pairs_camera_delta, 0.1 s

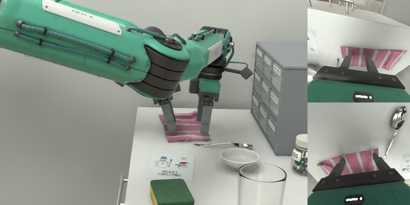R 125 51 1309, -10 96 27, 1 27 -96, 89. L 44 50 1292, 27 92 29, 1 -31 95, 44. Camera 440, 2 -96 -28

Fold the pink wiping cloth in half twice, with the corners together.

R: position x=+1 y=-9 z=+18 rotation rx=-0.1 ry=+0.0 rz=+0.0 | L: position x=+2 y=-11 z=+24 rotation rx=-0.6 ry=-0.3 rz=+1.0
